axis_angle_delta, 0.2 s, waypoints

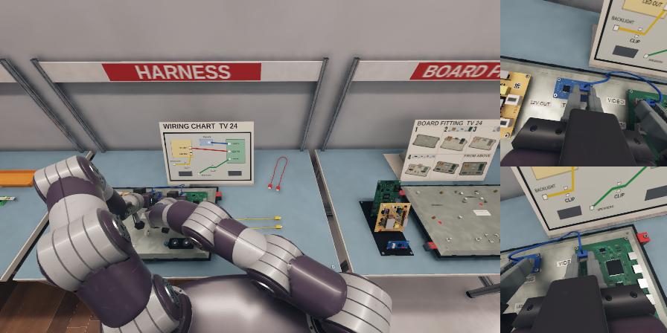R 492 283 86, 73 -1 -68, -2 -100 -1, 17. L 503 409 87, 70 -2 -72, -2 -100 1, 17. Base. Camera 20 1 829, 65 -1 -76, -1 -100 0

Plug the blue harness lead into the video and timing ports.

right position: 0.1 0.0 -0.5; rotation: -0.03 0.34 0.94 1.6; gripper: 0.0
left position: 0.0 0.0 -0.4; rotation: -0.03 0.34 0.94 1.6; gripper: 0.0
base: 0.0 0.0 0.0
